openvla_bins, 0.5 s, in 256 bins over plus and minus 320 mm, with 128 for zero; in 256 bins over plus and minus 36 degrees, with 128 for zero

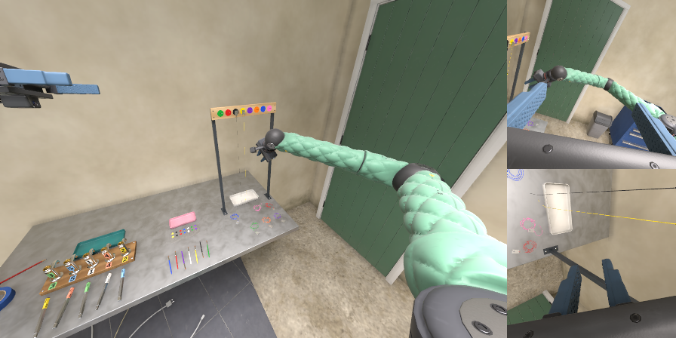R 41 -65 925, -25 32 92, -52 -84 14, 28. L -364 -175 353, 93 -13 36, 38 27 -89, 110. Camera 846, 0 -86 -51

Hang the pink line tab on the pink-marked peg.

131 148 144 100 159 187 65 128 128 128 128 128 128 255
